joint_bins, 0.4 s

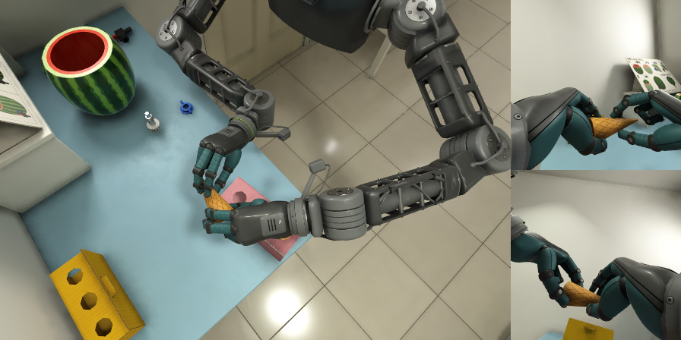R joints 64 6 -78 94 -35 -75 98, 619 138 197, 87 27 -41, 46 -17 87, 20, tips 15 28 125, 24 64 126, 6 62 125, -11 43 55. L joints 63 59 -54 96 110 -32 0, 639 187 196, 19 -70 -69, -82 27 -50, 38, tips 15 -20 124, 24 -72 126, 6 -74 125, -10 -40 60. Torso joints 257. Base. Camera 718 328 745, -31 -25 -92, -63 78 1

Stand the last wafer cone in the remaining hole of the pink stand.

126 134 129 141 129 123 123 73 127 118 130 129 137 130 128 133 129 128 128 128 128 128 128 128 128 128 128 62 129 128 128 128 128 128 128 128 128 128 127 127 128 128 128 128
